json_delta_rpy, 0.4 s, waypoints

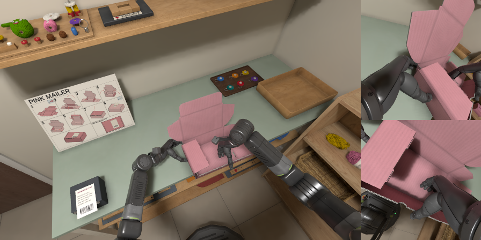R 442 -134 861, -52 8 -85, 85 4 -52, 82, tips 14 -3 125, 21 94 127, 4 94 125, -12 94 122, -27 95 107. L 541 36 875, -25 -85 -47, -97 25 6, 91, tips 16 6 123, 20 -95 127, 4 -104 125, -13 -105 121, -28 -103 103. Base. Camera 169 130 1640, 58 -13 -80, -28 -96 -4

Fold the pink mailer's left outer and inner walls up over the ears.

{"right": {"position": {"x": 6.3, "y": 0.3, "z": -4.0}, "rotation": {"roll": -0.5, "pitch": 9.8, "yaw": 1.1}, "grip": 0.76, "thumb": {"thumb_x": 1.2, "thumb_y": 9.1, "thumb_z": 0.4}, "index": {"index_x": 0.3, "index_y": -0.4, "index_z": -0.4}, "middle": {"middle_x": 0.0, "middle_y": -2.3, "middle_z": -0.1}, "ring": {"ring_x": 0.0, "ring_y": -2.0, "ring_z": 0.0}, "little": {"little_x": 0.0, "little_y": -1.9, "little_z": 1.0}}, "left": {"position": {"x": -12.4, "y": -6.8, "z": 2.0}, "rotation": {"roll": 0.1, "pitch": 1.5, "yaw": 4.4}, "grip": 0.93, "thumb": {"thumb_x": 2.4, "thumb_y": 0.0, "thumb_z": 0.1}, "index": {"index_x": 0.5, "index_y": 2.6, "index_z": 0.8}, "middle": {"middle_x": 0.1, "middle_y": 0.2, "middle_z": 0.2}, "ring": {"ring_x": 0.1, "ring_y": 0.2, "ring_z": 0.2}, "little": {"little_x": 0.1, "little_y": -0.2, "little_z": -0.1}}, "base": {"forward": -0.1, "left": 0.3, "turn_left": 0.0}}
